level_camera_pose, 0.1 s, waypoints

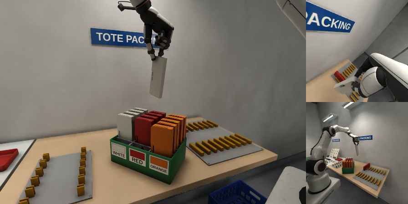R 16 -37 742, 3 100 8, 78 -8 62, 4, tips 21 49 176, 23 85 177, 9 64 90, -14 61 80, -32 59 73. Base. Camera 395, 0 24 97, 100 -2 0
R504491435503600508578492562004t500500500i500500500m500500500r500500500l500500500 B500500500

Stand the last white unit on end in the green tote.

R496488425504600507578493563000t503524492i504477491m500499500l501500501
